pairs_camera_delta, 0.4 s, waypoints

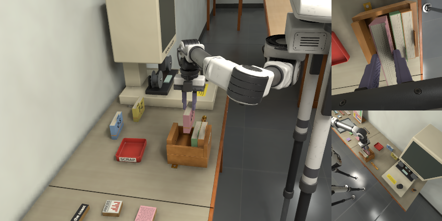R 90 -16 1226, 2 90 43, 97 8 -22, 24. Base. Camera 821, -6 -87 -50

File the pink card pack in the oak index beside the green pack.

position x=+2 y=+2 z=-4 rotation rx=-0.4 ry=+0.2 rz=-0.3 grip=-24
